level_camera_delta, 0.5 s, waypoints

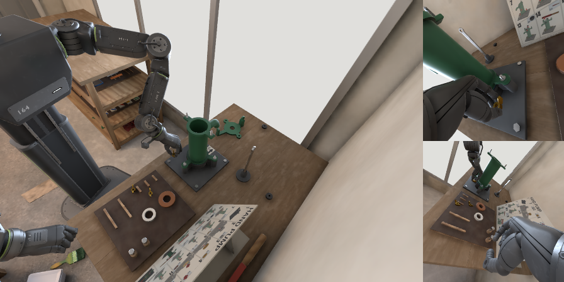R -361 635 142, 0 100 0, 91 0 42, 10, tips 14 23 91, 14 55 92, 6 37 62, -8 34 56, -18 33 50. L -115 753 537, 0 100 0, -100 0 3, 6, tips 12 -29 105, 21 -48 106, 4 -48 105, -8 -35 48, -18 -35 43. Base. Camera 839, 6 77 64, 100 -7 0

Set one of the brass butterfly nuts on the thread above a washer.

R500500499500500500500t500500500i500500500m500500500r500500500l500500500 L546463616500491500494t504481493i497512495m500508496r500499499l500501500 B500500500
